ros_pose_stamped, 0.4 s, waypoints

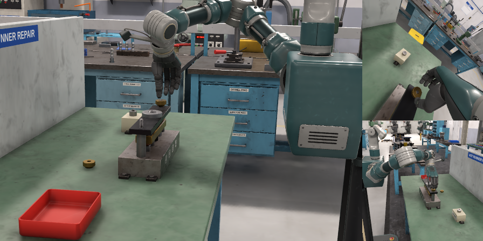R 463 -242 171, 0 2 -100, 2 -100 -2, 38, tips 15 20 124, 21 73 125, 4 73 125, -13 74 122, -28 76 109. Base. Camera 172 1201 450, 15 -96 -24, -99 -16 2
pose: {position: {x: 0.4626, y: -0.2416, z: 0.1705}, orientation: {x: -1.000, y: -0.011, z: 0.002, w: 0.011}}
gripper: {position: 0.0379}
thumb: {thumb_x: 0.0147, thumb_y: 0.0202, thumb_z: 0.1242}
index: {index_x: 0.0212, index_y: 0.0732, index_z: 0.1254}
middle: {middle_x: 0.0043, middle_y: 0.0732, middle_z: 0.1253}
ring: {ring_x: -0.0126, ring_y: 0.0737, ring_z: 0.1217}
little: {little_x: -0.0280, little_y: 0.0760, little_z: 0.1094}
base: {forward: 0.0000, left: 0.0000, turn_left: 0.000}

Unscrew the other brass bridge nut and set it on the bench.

pose: {position: {x: 0.4638, y: -0.2434, z: 0.1711}, orientation: {x: -0.962, y: 0.272, z: 0.002, w: 0.008}}
thumb: {thumb_x: 0.0149, thumb_y: 0.0205, thumb_z: 0.1242}
index: {index_x: 0.0212, index_y: 0.0728, index_z: 0.1254}
middle: {middle_x: 0.0043, middle_y: 0.0727, middle_z: 0.1253}
ring: {ring_x: -0.0126, ring_y: 0.0730, ring_z: 0.1216}
little: {little_x: -0.0279, little_y: 0.0757, little_z: 0.1094}
